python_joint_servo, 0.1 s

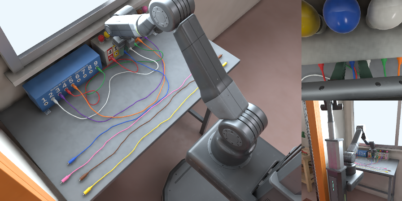R joints -2 56 67 0 47 2, 705 -47 848, 17 0 -99, 0 -100 0, 24. Torso joints 443. Base. Camera -32 518 1847, 38 -38 -84, -71 -71 0
arm.servo_j([-0.030, 0.974, 1.171, -0.008, 0.823, 0.032])
arm.gripper.move(0.024)
torso.move(0.443)
base.move(0.000, 0.000, 0.000)

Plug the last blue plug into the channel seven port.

arm.servo_j([-0.037, 0.943, 1.188, 0.003, 0.838, -0.020])
